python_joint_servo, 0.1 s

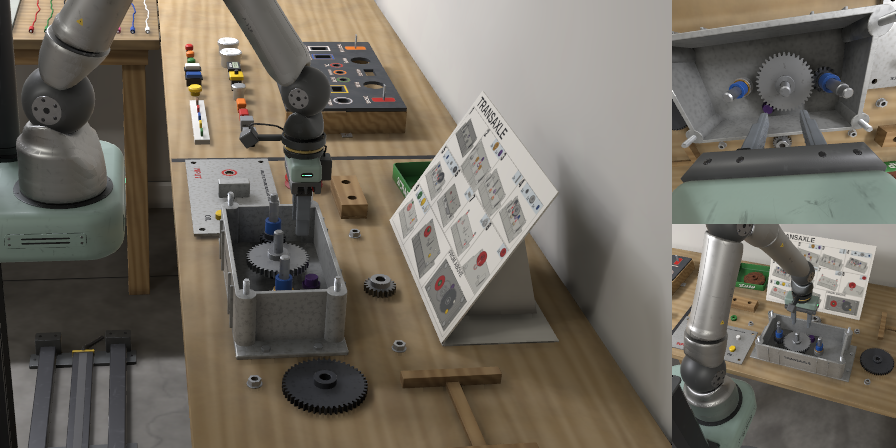R joints 17 21 -6 123 4 36 -25, 425 -158 126, 1 0 -100, 2 100 0, 45. Torso joints 577. Camera 173 -1766 957, 17 87 -46, 99 -16 6
arm.servo_j([0.293, 0.370, -0.110, 2.144, 0.069, 0.622, -0.429])
arm.gripper.move(0.045)
torso.move(0.577)

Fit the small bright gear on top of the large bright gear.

arm.servo_j([0.283, 0.470, -0.100, 2.001, 0.074, 0.666, -0.415])
